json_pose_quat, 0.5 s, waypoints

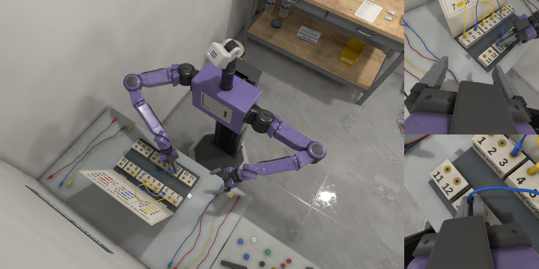R 473 -29 908, 31 57 -76, 89 -46 1, 12. L 442 215 1056, 53 -59 -61, -75 -66 -1, 94. Base. Camera 829 406 2477, -36 -25 -90, -59 81 1
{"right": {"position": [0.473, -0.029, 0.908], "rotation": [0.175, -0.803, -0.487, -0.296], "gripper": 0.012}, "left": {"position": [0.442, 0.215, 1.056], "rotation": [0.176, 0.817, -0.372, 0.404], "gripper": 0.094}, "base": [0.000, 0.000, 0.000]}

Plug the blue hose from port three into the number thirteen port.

{"right": {"position": [0.473, -0.029, 0.909], "rotation": [0.178, -0.802, -0.488, -0.295], "gripper": 0.000}, "left": {"position": [0.444, 0.215, 1.055], "rotation": [0.177, 0.818, -0.371, 0.403]}}
